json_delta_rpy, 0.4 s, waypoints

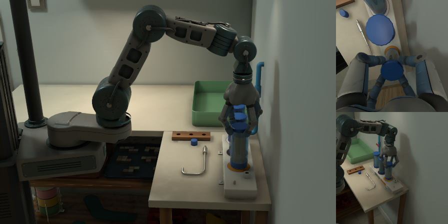R 605 -156 177, -1 0 -100, 25 -97 0, 52, tips 0 -36 157, 36 0 156, 0 36 157, -36 0 157. Base. Camera 150 -1413 812, 16 90 -40, 98 -19 -3

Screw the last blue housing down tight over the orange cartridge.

{"arm": {"position": {"x": 0.2, "y": 0.2, "z": -1.2}, "rotation": {"roll": -0.1, "pitch": 0.2, "yaw": -33.2}, "grip": 0.24, "thumb": {"thumb_x": 0.0, "thumb_y": 10.6, "thumb_z": -3.4}, "index": {"index_x": -16.8, "index_y": 0.0, "index_z": -6.2}, "middle": {"middle_x": 1.0, "middle_y": -17.8, "middle_z": -6.5}, "ring": {"ring_x": 16.4, "ring_y": 0.0, "ring_z": -5.3}}}
